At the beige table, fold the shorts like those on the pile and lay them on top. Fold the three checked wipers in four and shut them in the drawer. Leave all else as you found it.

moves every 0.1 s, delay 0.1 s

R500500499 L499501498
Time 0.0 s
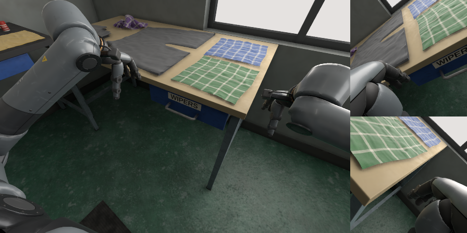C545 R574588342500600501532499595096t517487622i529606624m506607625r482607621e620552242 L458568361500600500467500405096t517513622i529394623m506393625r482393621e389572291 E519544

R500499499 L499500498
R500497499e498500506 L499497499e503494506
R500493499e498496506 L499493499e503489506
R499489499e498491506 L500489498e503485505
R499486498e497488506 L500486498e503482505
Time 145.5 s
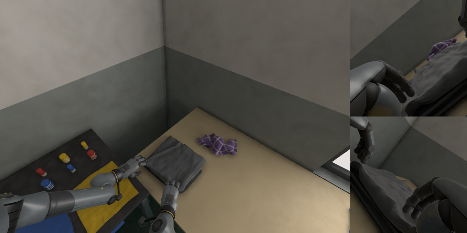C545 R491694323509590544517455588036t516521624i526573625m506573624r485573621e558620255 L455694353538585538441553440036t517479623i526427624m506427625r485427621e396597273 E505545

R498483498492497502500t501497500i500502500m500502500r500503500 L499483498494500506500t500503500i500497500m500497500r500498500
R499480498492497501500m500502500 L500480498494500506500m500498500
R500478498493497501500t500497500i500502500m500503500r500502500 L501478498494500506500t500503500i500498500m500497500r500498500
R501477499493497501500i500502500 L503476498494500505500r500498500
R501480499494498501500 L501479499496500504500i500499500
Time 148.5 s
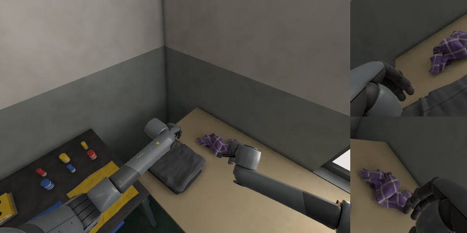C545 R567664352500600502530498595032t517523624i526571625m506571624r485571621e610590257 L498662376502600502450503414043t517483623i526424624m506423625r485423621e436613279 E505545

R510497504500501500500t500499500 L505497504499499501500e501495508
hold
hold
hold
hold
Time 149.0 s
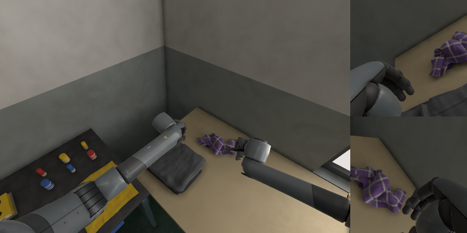C545 R574662355500600500532500595032t517523624i526571625m506571624r485571621e612587258 L503660378500600500452500412043t517483623i526424624m506423625r485423621e439610285 E505545

R500501501 L500501500
R500501501 L500501500
hold
L500500500
hold
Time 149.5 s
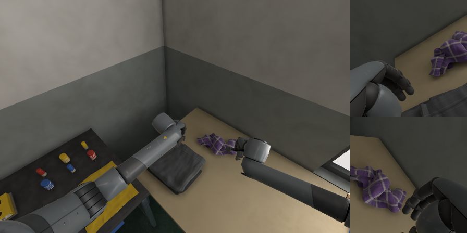C545 R574662355500600500532500595032t517523624i526571625m506571624r485571621e612587258 L502660378500600500452500412043t517483623i526424624m506423625r485423621e438610284 E505545

hold
hold
L500499500
hold
Re502502501 Le498505500
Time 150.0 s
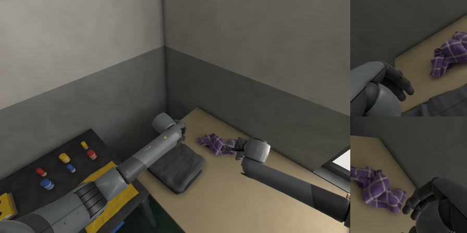C545 R574662355500600500532500595032t517523624i526571625m506571624r485571621e612587258 L503660378500600500452500412043t517483623i526424624m506423625r485423621e438610284 E505545

hold
Re503504500 Le498509501
Re503505500 Le498510501
R500499500e503507500 Le498512501
Re503506500 Le498511502
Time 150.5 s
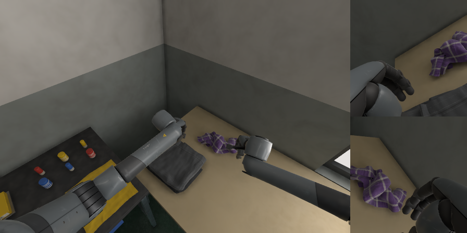C545 R574658355500600500532500595032t517523624i526571625m506571624r485571621e613584258 L503655378500600500452500412043t517483623i526424624m506423625r485423621e438609285 E505545

Re504507500 Le498512502
Re504508500 Le498514502
Re504509501 Le498515503
Re504509501 Le498515503
Re504510501 Le499516504
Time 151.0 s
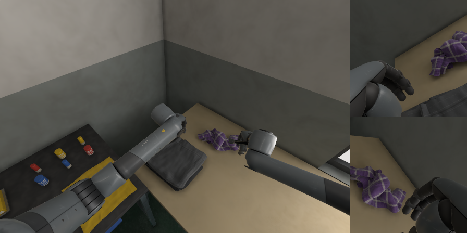C545 R574649355500600501532499595032t517523624i526571625m506571624r485571621e615580257 L503647378500600500452500412043t517483623i526424624m506423625r485423621e437608286 E505545

Re504510501 L500499501e499517504
Re504511501 Le499517505
Re504511501 L500499500e499517505
Re504511501 Le499518504
Re504511501 Le499517505
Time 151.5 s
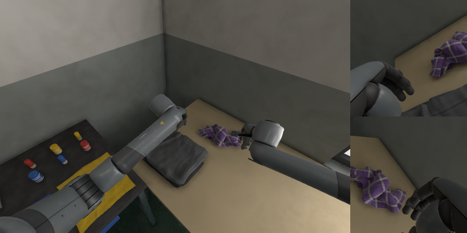C545 R574638355500600501532499595032t517523624i526571625m506571624r485571621e617574257 L503636378500600500452500412043t517483623i526424624m506423625r485423621e436606288 E505545

Re503511501 Le500517506
Re503512501 Le500517506
R500500500e503512501 Le500517506
Re503512501 Le501516506
Re502511501 Le501516506
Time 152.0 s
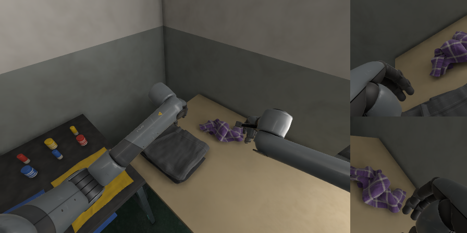C545 R574627355500600501532499595032t517523624i526571625m506571624r485571621e619569257 L503624378500600500452500413043t517483623i526424624m506423625r485423621e436604291 E505545

Re502511501 L500500500e501516506
Re502512501 Le501515507
Re502512501 Le502515507
Re502512502 L500500501e502515507
Re501512502 Le502515507
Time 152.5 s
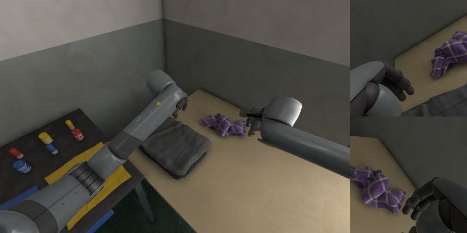C545 R574615355500600501532499595032t517523624i526571625m506571624r485571621e621564258 L502613378500600500452500413043t517483623i526424624m506423625r485423621e437601295 E505545

Re501512502 Le502514507
R500500500e501512502 Le502514507
Re501512502 Le502514507
Re501512502 Le502514507
Re500512502 Le502512507
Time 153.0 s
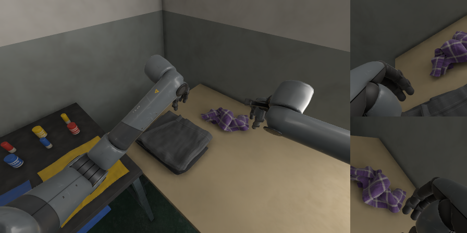C545 R574602355500600501532499595032t517523624i526571625m506571624r485571621e622559258 L502600379500600500451500413043t517483623i526424624m506423625r485423621e438597300 E505545

Re500510502 L500500500e502510506
Re500508502 Le502508504
R500501500e500507502 Le502507503
Re500507502 Le501507503
L500501500
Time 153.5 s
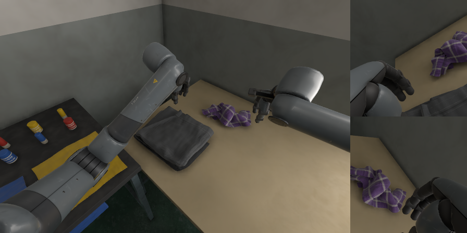C545 R574596355500600501532499595032t517523624i526571625m506571624r485571621e622556259 L503593379500600500451500413043t517483623i526424624m506423625r485423621e439594302 E505545

Re500505501 L500501500500499500500e500505502
Le501504502
hold
hold
hold
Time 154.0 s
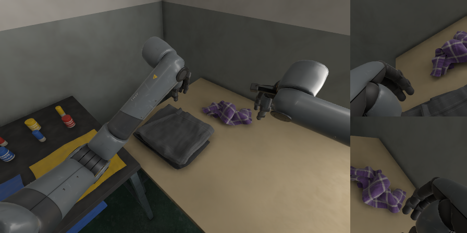C545 R574593355500600501532499595032t517523624i526571625m506571624r485571621e622555259 L503590378500600500452500412043t517483623i526424624m506423625r485423621e440593303 E505545

hold
B502500497
B509500485
B517500471
R502502502 L502502502 B520499463
B516500471
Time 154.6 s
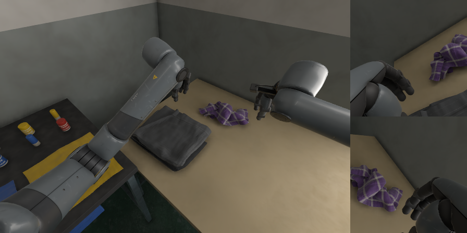C545 R574592355500600501532499595032t517523624i526571625m506571624r485571621e623555260 L503590379500600500452500412043t517483623i526424624m506423625r485423621e440593304 E505545

hold
R498497497500500500500 L497497497
hold
R498499499
hold
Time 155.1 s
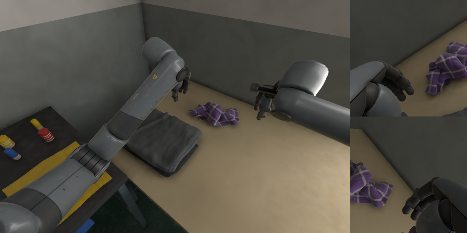C545 R574592355500600500532500595032t517523624i526571625m506571624r485571621e622555260 L503590379500600500452500412043t517483623i526424624m506423625r485423621e440593304 E505545

hold
hold
hold
hold
hold
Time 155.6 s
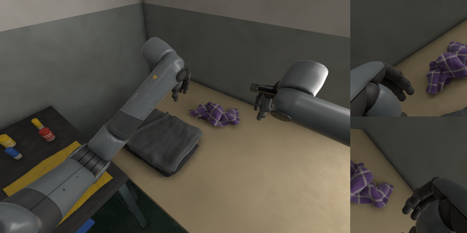C545 R574593355500600500532500595032t517523624i526571625m506571624r485571621e622555259 L503590379500600500452500412043t517483623i526424624m506423625r485423621e440593303 E505545

R502506523500502500500 L509506512
R502512545500503500500 L516512523
R502516553500503500500 L519516529
R502517551500504500500 L518517528
R502516546501504500500 L517516523e511488507
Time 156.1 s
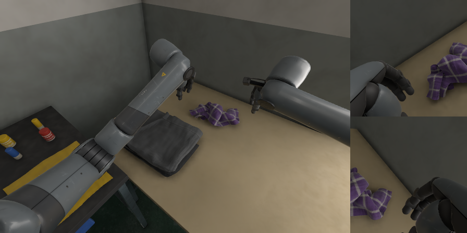C545 R575597370500600499535501594032t517523624i526571625m506571624r485571621e616561270 L508595386500600499452499412043t517483623i526424624m506423625r485423621e444589306 E505545

R502516541501504499500 L515516520e505485509
R502517538501504499500 L513518519e506487507
R502519536501504500500 L511519518e510491504
R503520532501503500500 L511520515e508491504
R503520527501503500500 L510520512e504491504
